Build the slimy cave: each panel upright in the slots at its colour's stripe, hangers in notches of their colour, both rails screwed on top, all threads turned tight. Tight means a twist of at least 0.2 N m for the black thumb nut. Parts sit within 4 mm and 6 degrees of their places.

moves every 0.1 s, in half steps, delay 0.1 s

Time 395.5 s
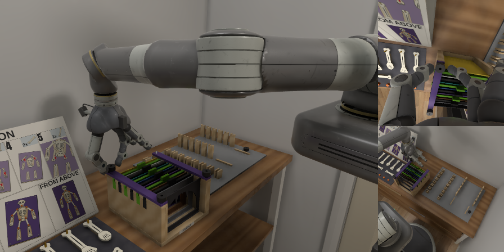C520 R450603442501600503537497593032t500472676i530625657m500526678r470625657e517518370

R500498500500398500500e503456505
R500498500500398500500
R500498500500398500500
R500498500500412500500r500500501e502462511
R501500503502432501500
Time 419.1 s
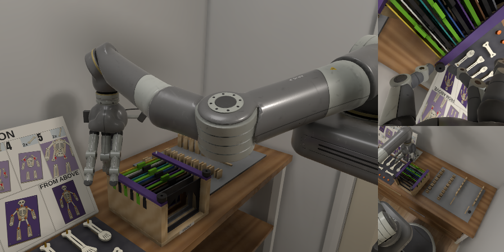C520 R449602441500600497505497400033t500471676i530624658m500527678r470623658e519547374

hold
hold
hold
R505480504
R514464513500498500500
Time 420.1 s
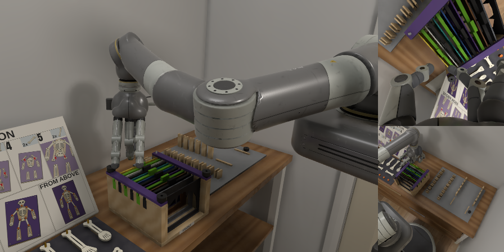C520 R467596457500600497512497401032t500471676i530624657m500527678r470624657e517540375

R592498584501490498500e487482527
R591498581501490498500
R589500581501490498500
R589500581501490498500
R591500581500490500500
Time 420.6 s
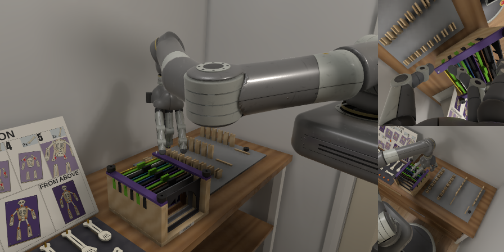C520 R492596479500600497522497403032t500471676i530624657m500527678r470624657e512534385

R591500581500490500500e483484562
R591498581501490498500e485488569
R589500581501490498500
R589500581503490499500
R589498581503490499500
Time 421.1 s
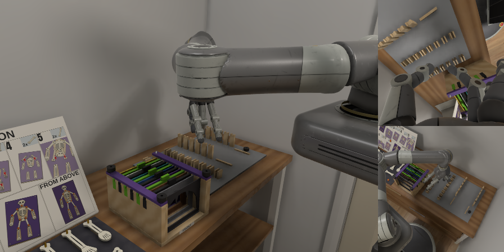C520 R519596504501600497533497406032t500471676i530624657m500527678r470624657e508528405

R591498581501490498500
R591500581500490500500e503484596
R591500581502490501500e508494594
R589498581503490499500
R588498578503490499500
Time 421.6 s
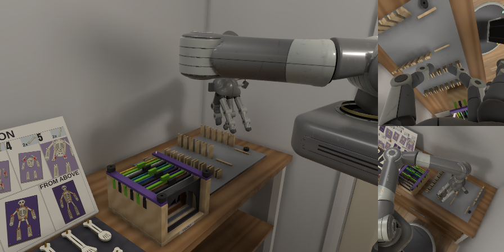C520 R541596524501600497542497409032t500471676i530624657m500527678r470624657e510523432

R589500579503488499500
R589502581500490500500e536494601
R586506578500490500500e541502596
R579518571502492501500
R557540551503494499500
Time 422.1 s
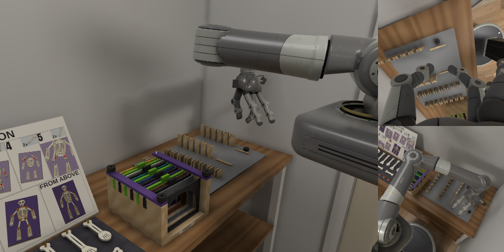C520 R565598545501600496551496414032t500471676i530624657m500527678r470624657e520521459

R534558530503496499500
R514570513
R503566503
R499556497e500548494
R499542497
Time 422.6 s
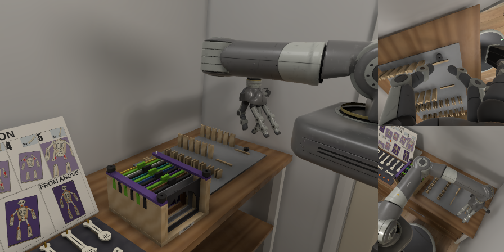C520 R570615549502600497552496415032t500471676i530624657m500527678r470624657e524532465

R498524499
hold
hold
hold
hold
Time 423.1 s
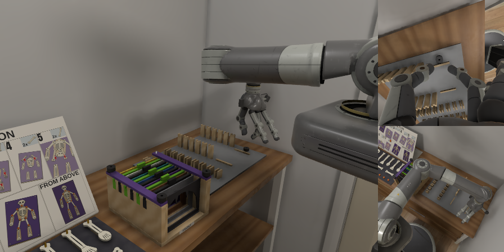C520 R569618549502600497552497415032t500471676i530624657m500527678r470624657e524535464

R497516501
R496532501
R496546501500498500500
R497552501
R500548500
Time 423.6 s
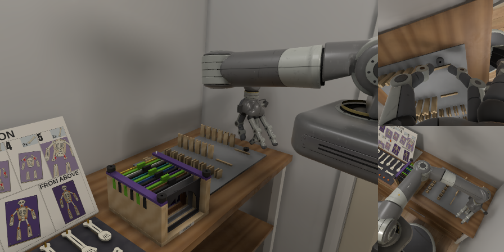C520 R568627550502600497553497415032t500471676i530624657m500527678r470624657e525540464

R501540498
R498528499e503524497
R500520500
R500510500
Rt500499500
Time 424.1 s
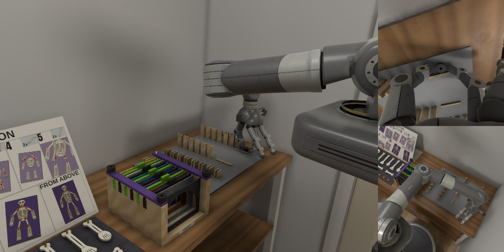C520 R568634550502600498553497415032t500472676i530624657m500527678r470624657e526545464

hold
Rt500498500
Rt500503500m500496500
Rt500504500
R500502500m500496500
Rt500504500m500496500
Rt500505500m500496500
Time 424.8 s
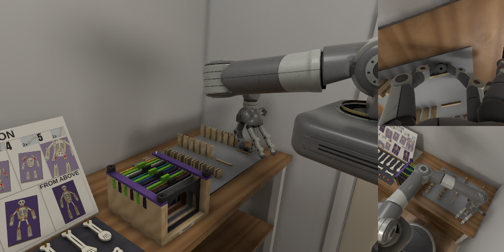C520 R568634550501600498553498415026t500474676i530624657m500522678r470624657e525545464

Rm500496500
Rt500505500m500496500
Rt500504499i500500501m500494498
Rt500513495i500497503m500479491r500495505
Rt500521491i500493506m500467484r500493506
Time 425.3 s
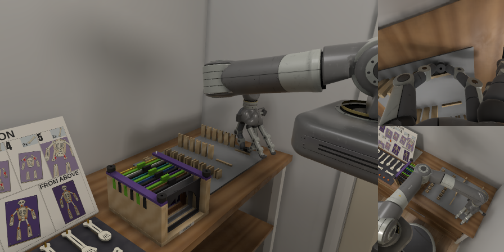C520 R568634550501600498553498415020t500477676i530625657m500520678r470624657e525545464

Rt500520491i500493506m500470485r500493506
Rt500519492i500492506m500471486r500492506
Ri500492506m500472487r500492506
R503502499t500518493i500492506r500492506
Ri500492505r500492505
